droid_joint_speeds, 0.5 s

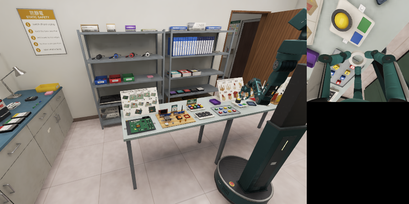R joints 22 7 114 20 -86 152, 447 -106 134, 0 0 -100, -98 -19 0, 40, tips 0 -29 152, 24 14 152, -24 14 152. Torso joints 811. Base. Camera -782 1083 810, 88 -9 -46, -11 -99 -2

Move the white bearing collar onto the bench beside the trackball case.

[0.22, -0.27, -0.28, 0.46, 0.06, -1.03, 0.83, 0.000, 0.000, 0.000, 0.000, 0.000, 0.000, 0.000, 0.000, 0.000, 0.000, 0.000, 0.000, 0.000]
